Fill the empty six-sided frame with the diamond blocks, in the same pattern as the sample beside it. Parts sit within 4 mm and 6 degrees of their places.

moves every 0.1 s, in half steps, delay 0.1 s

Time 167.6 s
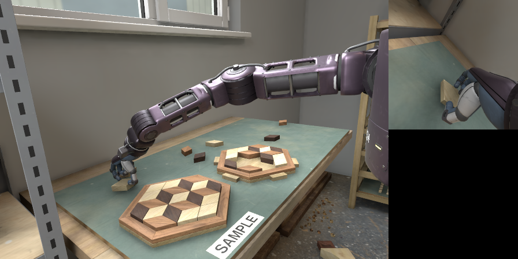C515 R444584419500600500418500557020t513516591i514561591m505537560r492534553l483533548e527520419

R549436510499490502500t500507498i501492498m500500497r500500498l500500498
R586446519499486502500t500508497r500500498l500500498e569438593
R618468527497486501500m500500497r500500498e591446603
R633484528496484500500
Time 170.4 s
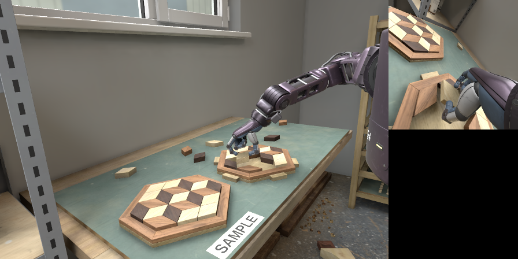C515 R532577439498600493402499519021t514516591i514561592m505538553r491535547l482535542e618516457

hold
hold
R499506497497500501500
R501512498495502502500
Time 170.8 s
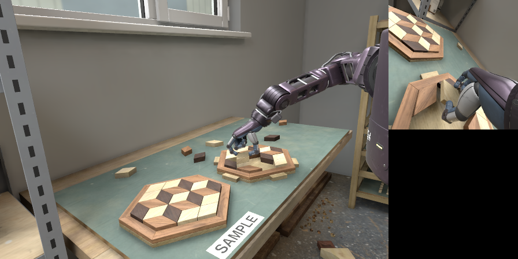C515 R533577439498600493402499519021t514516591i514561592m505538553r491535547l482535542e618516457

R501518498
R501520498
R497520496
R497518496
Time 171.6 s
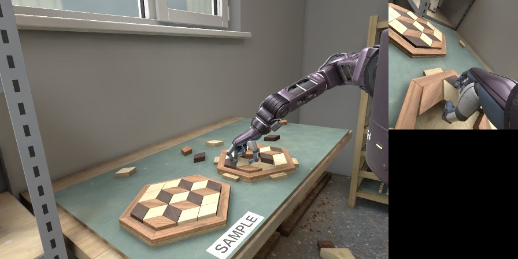C515 R532583439497600491402499520021t514516591i514561592m505538553r491535547l482535542e616516458

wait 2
Rt499505499i501493498r500501500
R499502497t500502499i501498499
R499500497t500499500i500501500r500499500
R499494497t500497500i499504500r500499500
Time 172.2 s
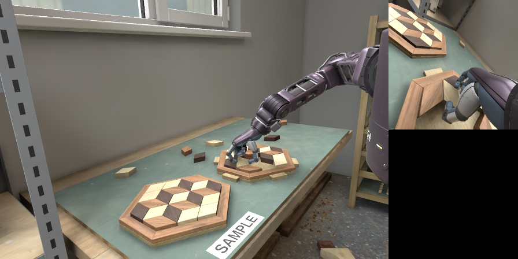C515 R532584439497600491402499520021t513516591i514561592m505538553r491536547l482535542e616516458

R498482499t499495500i499505500
R496470503t499497500m500499503r500500502l500499502
R484460515501504498500t500499500m500500505r500499505l500498504
R464454534503510499500m500500505r500499504l500499503
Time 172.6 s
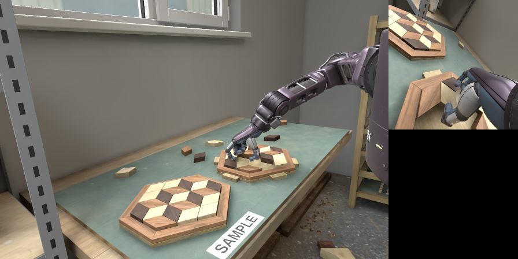C515 R532581439497600491402499520027t513512591i513566592m505538553r491535547l482535543e617516458

R438464561503518499500m500500505l501499505
R419480581505522498500m500499504r500500502
R407492593505524498500m500499504
R405498597505524498500r500500502
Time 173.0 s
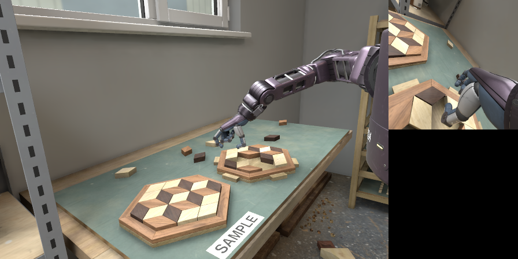C515 R521574450497600493405500530027t513512591i513566592m505537560r492534552l482533548e608513460

R405500597505526498500r500500502l500500501
R406500595507526499500
R409502594507526499500r500500502
R416510589505524498500
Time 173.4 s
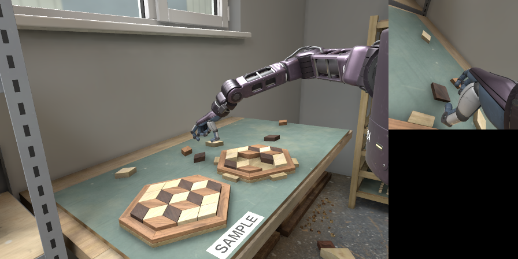C515 R502573470498600496411500546026t513512591i513566592m505536562r492534554l482533550e588510460

R432520569505522498500
R450530549505518498500
R474528527504512500500
R490522511504508500500
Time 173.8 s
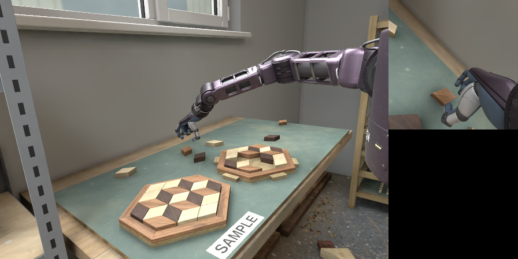C515 R488577485500600498419501559026t513512591i513566592m505536562r492534556l482533550e570513456

R501512503
R503504499502502501500
hold
hold
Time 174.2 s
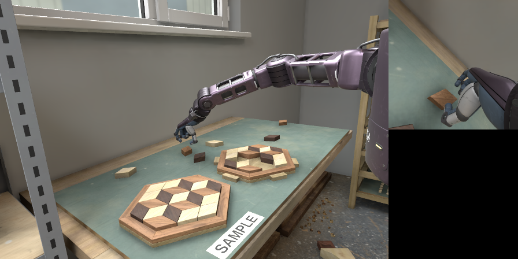C515 R487580487500600500422500562026t513512591i513566592m505536562r492534556l482533550e567515455

hold
hold
hold
R502498496
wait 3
R504504495500502500500
R505512494
R504522495
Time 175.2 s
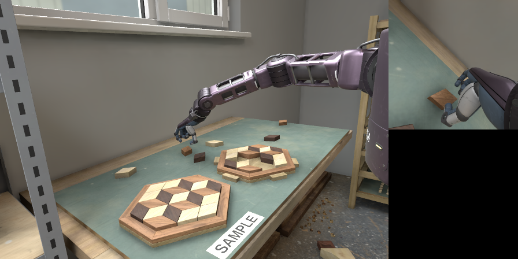C515 R487580486500600500422500563026t513512591i513566592m505536562r492534556l482533550e567515455

R502528496e488508497
R501524498
R501514498
R501506498
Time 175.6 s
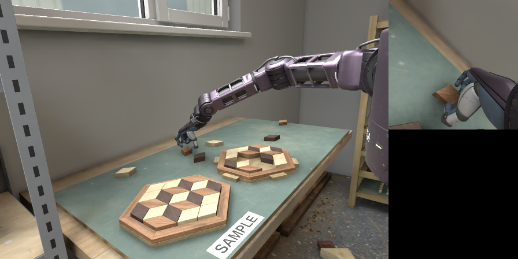C515 R487586486500600500422500563026t513512591i513566592m505536562r492534556l482533550e566516455

hold
hold
hold
Rt500505500i500495500
hold
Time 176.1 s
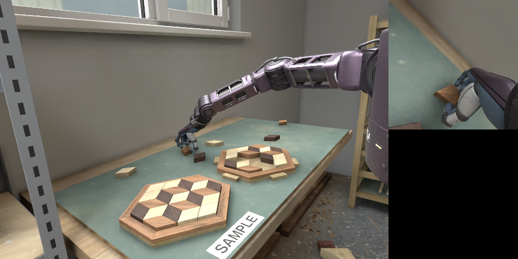C515 R487587486500600500422500563026t513512591i513566592m505536562r492534556l482533550e566517455

Ri501495500
Rt500501500i500496500
Rt500499499i500497499
Rt500502498i501496498m500500498r500500498l500500498
R504492497t500502499m500500497
R504478497t501505499i501496499r500500497l501500498
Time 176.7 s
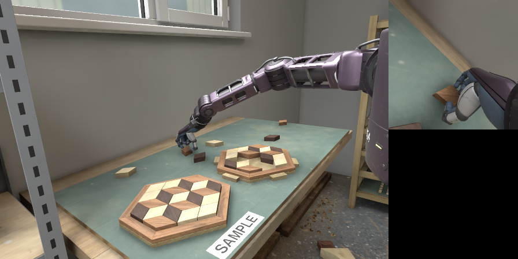C515 R487587486500600500422500563021t513515590i514561591m505536562r492534555l482533550e566517455

R504462495501492498500t500505499i500494499m500500497l501500498
R506450492503478499500t500506498i500493498m500500497r500500498
R519444478505462498500t500507498i501492497r500500498l500500498
R544446459506446496500i501491497m500500497r500500498l500500498
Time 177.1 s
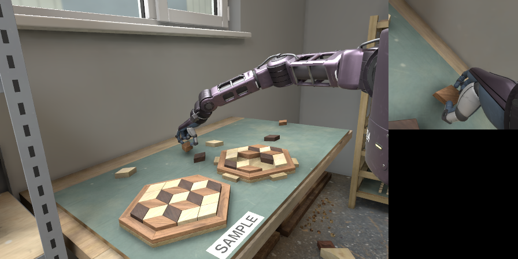C515 R488580486501600501418500558020t514516591i514561592m505536558r492533552l483533547e568514456

R564458440508436497500
R575474430508432497500m500500498r500500498l500501498
R579488427510432498500
R580496425509432500500m500501498r500501498
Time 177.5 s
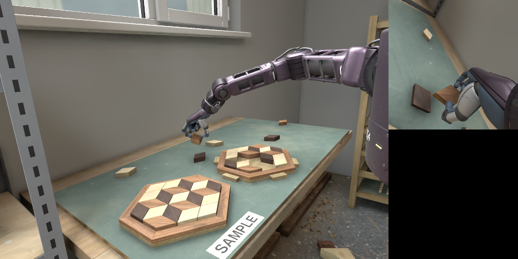C515 R499572476501600507402500520020t514516591i514561592m505537555r492533550l482533545e585511460

R580500425508432502500
R582500426508430502500
R581502428508432502500
R575504430508432502500
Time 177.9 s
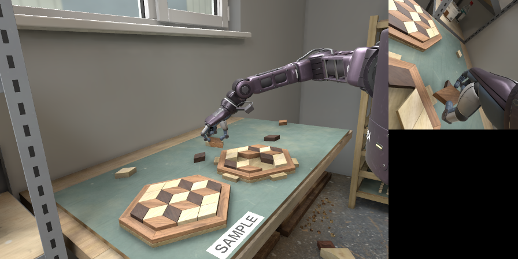C515 R515572461495599513404499473021t514516591i514561592m505537553r492534548l482534544e603513460

R568510437505436503500
R554516451504444502500r500501499l500501499
R538518467503456504500
R520518481502470501500
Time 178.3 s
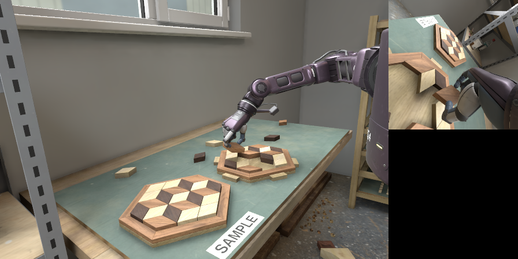C515 R528573449487598515424499435021t514516591i514561592m505537553r492534548l482534544e614515459

R507512490500484500500
hold
Rr499501499
hold
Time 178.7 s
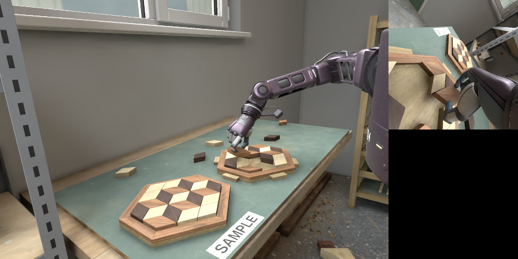C515 R531576447484598513434499424021t514516591i514561592m505537553r492535547l482535543e614515458

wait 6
R498500499
hold
hold
hold
R499504497500498500500
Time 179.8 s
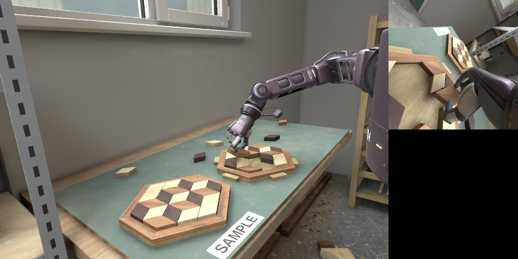C515 R530576447484598513434499425021t514516591i514561592m505537553r491536547l482535543e614515459

R497510496500496500500
R497512496
R498510499
R499506497
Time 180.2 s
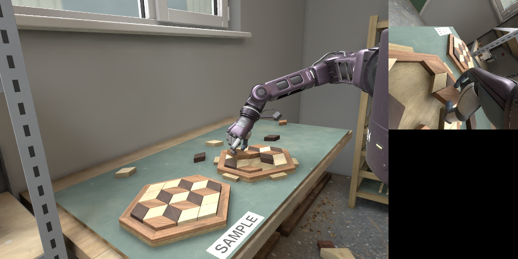C515 R530578447484598513436499423021t514516591i514561592m505537553r491536547l482535543e613515459

R500506496
R499506497494500493500
R496508500489500486500
R495508502483500481500e461492508
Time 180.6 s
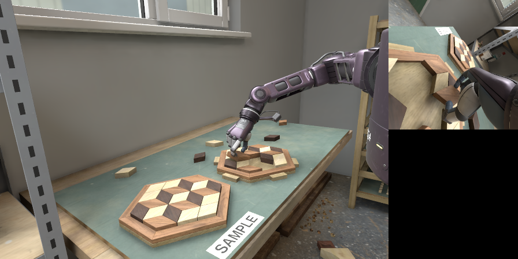C515 R530579447487599510436499424021t514516591i514561592m505537553r491536547l482535543e612515459

R495510502482500478500e456492508
R495512502482500478500e456494508
R493516501484500482500
R494514499490500489500
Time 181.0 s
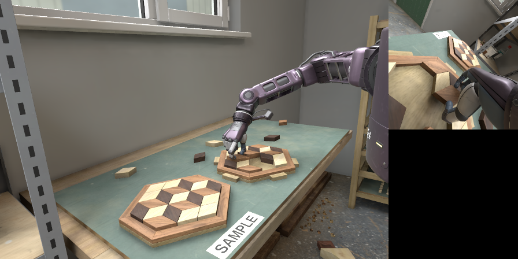C515 R530582447501600497436499424021t514516591i514561592m505537553r491536547l482535543e604514460

R495510497
hold
hold
Rt499506498i501494498
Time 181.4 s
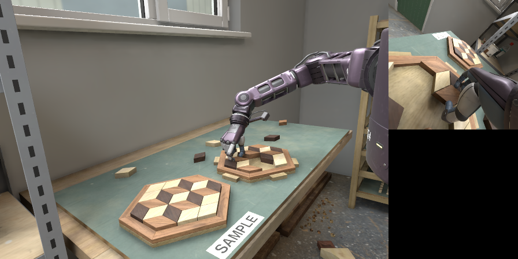C515 R529584447504600494435498424021t514516591i514561592m505537553r491536547l482535543e600515461

R501502498t500502500i501498500
R501500498t500499500i500501500
R499494497t500496500i500503500
R499484497t498495500i499505500
R498468499500502500500t499497500m500499502r500500501l500500501
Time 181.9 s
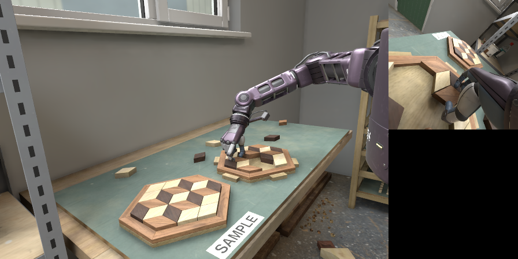C515 R529583447505600494435498424022t514515591i514562591m505537553r491536547l482535543e600515461

R495450502502514501500m500500505r500498505l501498502
R483438508502530501500m500499506r500499504l500498504
R457436521502548501500t500501499m500500505r501498504l500499503
R427444536502560501500m500500504r500500504l500500502
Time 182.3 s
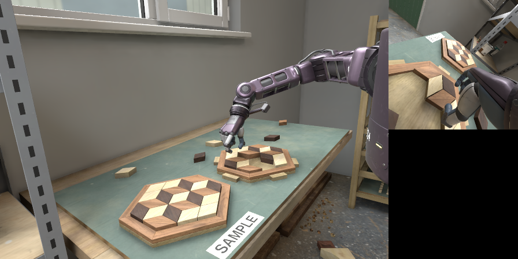C515 R527575448504600495428499430027t513512591i513566591m505537557r491534550l482533545e603513460

R406464548504566502500m500500503r500500504l500501503
R396484552504566502500e434476500
R392496555504568502500l500500501
R392498555504568502500l501500501
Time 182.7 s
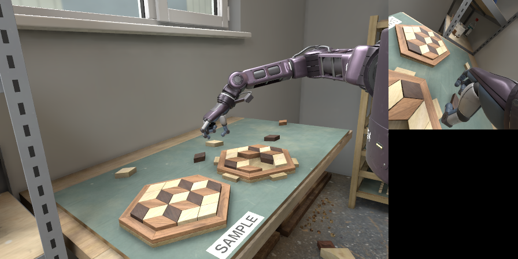C515 R510567457501600495406499467026t513512590i513566591m505536562r491534555l481534549e595510461

R393500553504568500500
R395500554504566500500
R397502553506566501500l500499501
R403506551504566500500
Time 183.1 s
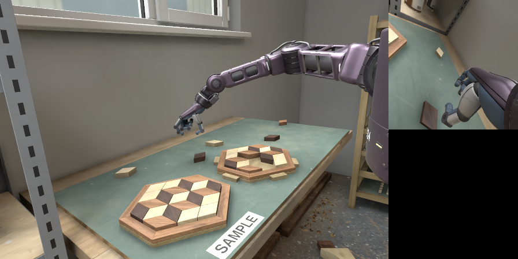C515 R489567469500600497401500513026t513512590i513566591m505536562r491534555l482534549e575506458

R419514541504560500500
R440520529504552500500
R465520517504536500500
R486516507503520499500
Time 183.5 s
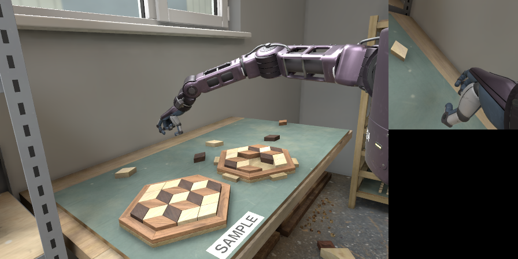C515 R472569477499600499415500552026t513512590i513566591m505536562r491534555l482533550e555507449

R497510501503510499500
hold
R501500498
hold
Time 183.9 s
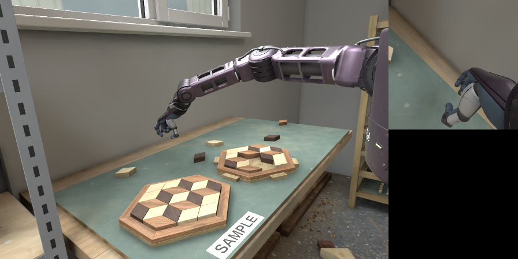C515 R470571479500600500420500561026t513512590i513566591m505536562r491534555l482533550e551509446

hold
B500500505
B500500518
B500500536
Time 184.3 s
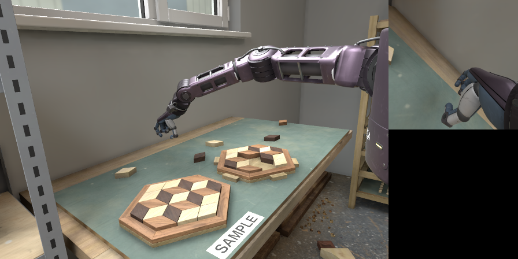C515 R469571478500600500420500560026t513512590i513566591m505536562r491534555l482533550e551509446

B500500552
B500500561
B500500561
B500500554
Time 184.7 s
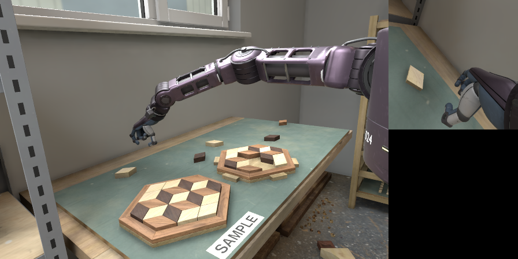C515 R449571457500600500412500547026t513512590i513566591m505536562r491534555l482533550e537509439

B500500538
B500500519
hold
hold
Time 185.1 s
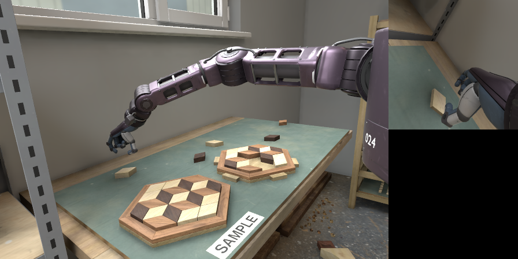C515 R439571442500600500408500538026t513512590i513566591m505536562r491534555l482533550e526509431

hold
hold
hold
R503508499
R502518501
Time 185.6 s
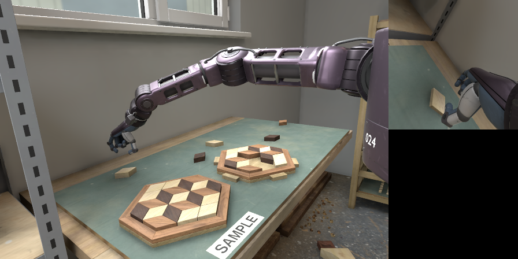C515 R439571442500600500408500539026t513512590i513566591m505536562r491534555l482533550e526509431

R502532501
R501538498
R503534499
R501520498500498500500
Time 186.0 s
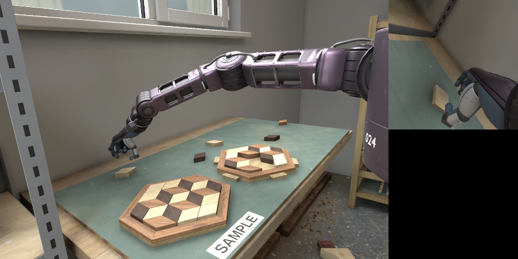C515 R439577443500600500408500539026t513512590i513566591m505536562r491534555l482533550e525512431

hold
R503500499500500500500
R504498497
hold
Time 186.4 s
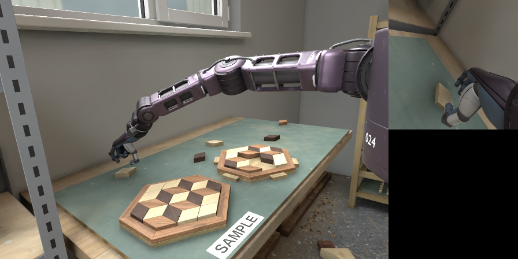C515 R439580443500600500407500538026t513512590i513566591m505536562r491534555l482533550e524514430

hold
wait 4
R503496499
hold
hold
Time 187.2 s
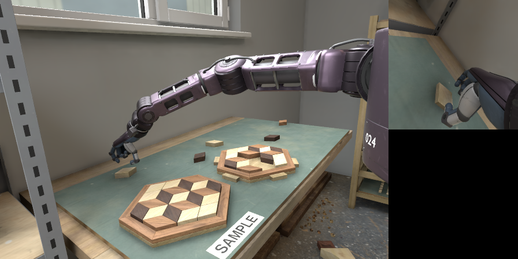C515 R439580443500600500408500538026t513512590i513566591m505536562r491534555l482533550e525514430

hold
R502504496
R502512496500498500500
R502522496
R503528499
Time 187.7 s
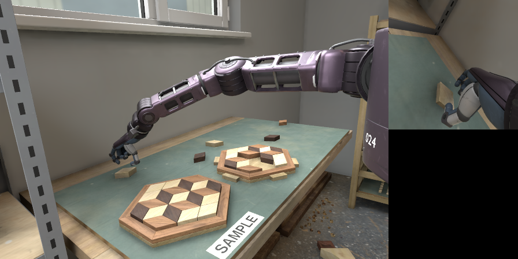C515 R439582443500600500407500537026t513512590i513566591m505536562r491534555l482533550e524515430

R501524498
R501516498
hold
R504500497
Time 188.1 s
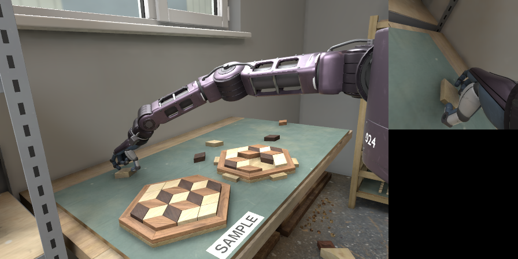C515 R439586443500600500407500537026t513512590i513566591m505536562r491534555l482533550e524519429

hold
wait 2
Rt501504500i501495500
hold
Ri501495500
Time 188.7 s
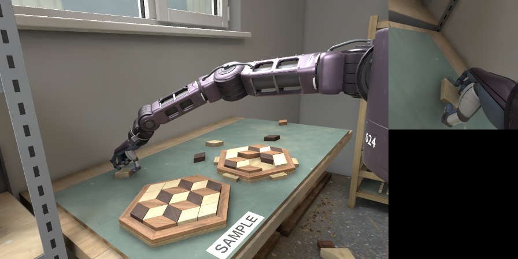C515 R439586443500600500407500537025t513513590i513565591m505536562r491534555l482533550e524519429

Rt500502500i500497500
Rt500498500i500499500
Rt499501500i500496499m500500499r500500499l500500499
Rt500503499m500500497r500500497l501500498
hold
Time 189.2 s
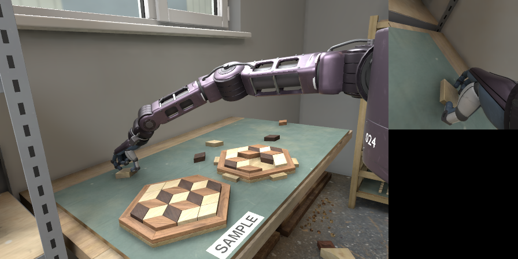C515 R439586443500600500407500537021t514515591i514560591m505536562r491534555l482533550e524519429

R501492498t500505499i501494498m500500497l501500498
R501478498t500505499i501492498m500500497r500500498l500500498
R502458496499498502500t500506498i501491497r500500498
R504438495496496503500t500507498m500500497r500500498l500500498e515460520
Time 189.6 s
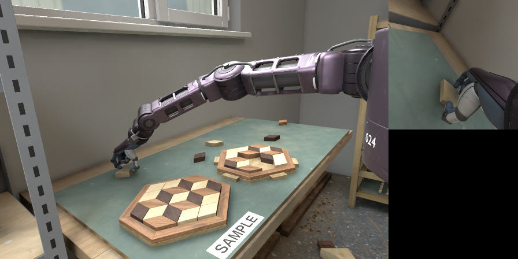C515 R439585443500600500407500537020t514516591i514560592m505537558r492534552l482533547e524518429

R513420486494492504500e522446528
R525406470492488503500m500500498r500500498l501501498
R541414446489486504500
R557438423488484503500m500501498r500501498l500501498
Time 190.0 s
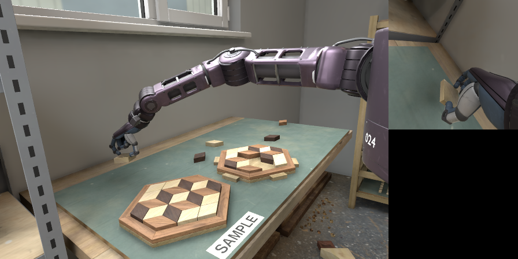C515 R441570440498600496405499532020t514515591i514560592m505537555r492534550l482533545e529507435

R568466408488484503500e556480544
R573484402488484501500
R574494400488484501500
R573498397488484501500r500501499l500501499
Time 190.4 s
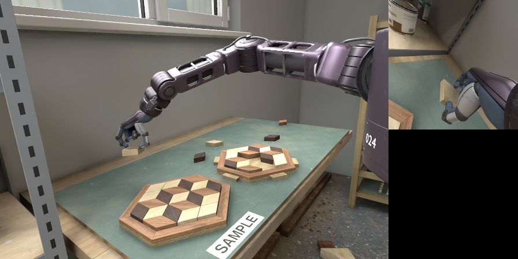C515 R453562423496599489403499522021t514515591i514560592m505538553r492535548l482534543e540501444

R572500399486486502500
R574502400487486500500
R574502400487484500500e514502509
R573502397487484500500
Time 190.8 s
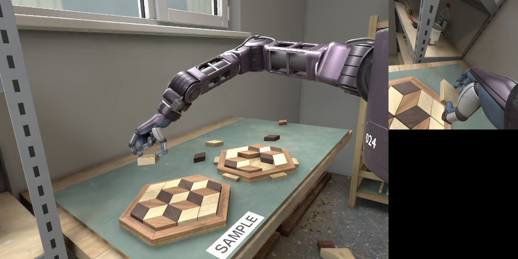C515 R468562403496598480401499513021t514515591i514560592m505538553r492536547l482535543e546502447

R571502401487484500500
R570506405487484498500
R559512417489486499500
R547522434489488499500
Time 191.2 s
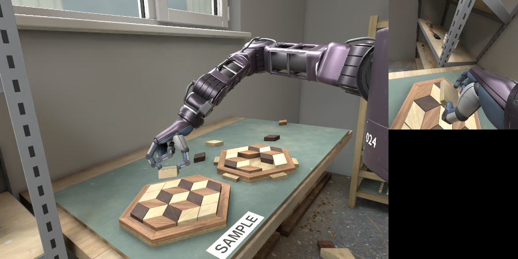C515 R482562383499596471400499502021t514515591i514560592m505538553r492536547l482535543e546503448

R532524456492490498500
R517522479494492499500
R506514492
hold
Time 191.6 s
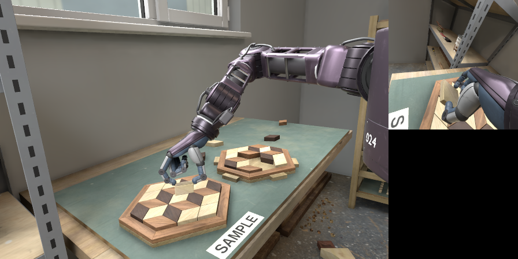C515 R489566374501594466400499495021t514515591i514560592m505538553r492536547l482535543e544507447

hold
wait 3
R498500499
hold
hold
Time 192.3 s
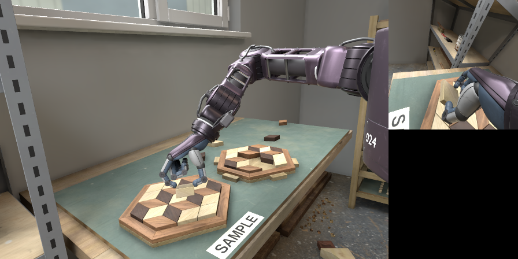C515 R489567374501594466400499494021t514515591i514560592m505538553r492536547l482535543e544508447

hold
B498498498
B492491493
R503500499 B483480485
B475470476
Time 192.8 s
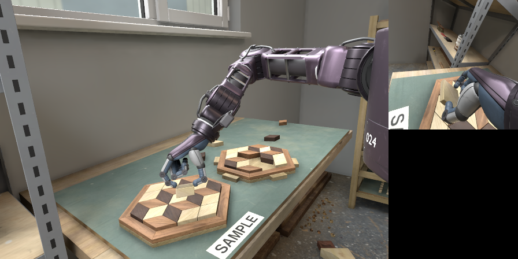C515 R490568375501594466400500495021t514515591i514560592m505538553r492536547l482535543e546508448

B467462469
B461456465
B458452462
B457451460
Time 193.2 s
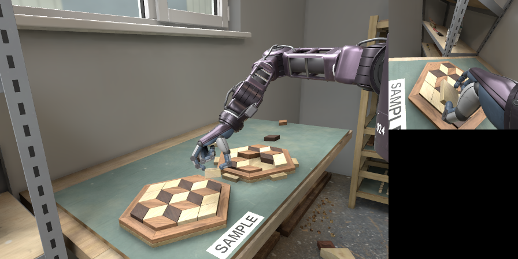C515 R508568397498594466400499503021t514515591i514560592m505538553r492536547l482535543e570508466

B457452461
B460455464
B465461468
B472468474
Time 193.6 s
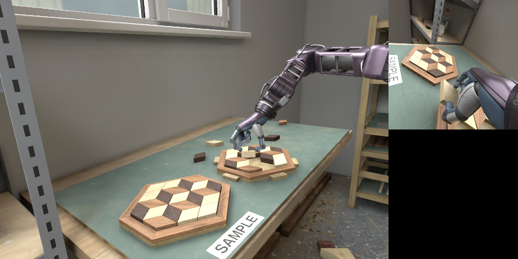C515 R536567424494594466401499514021t514515591i514560592m505538553r492536547l482535543e604508485

B480477481
B489487490
hold
hold
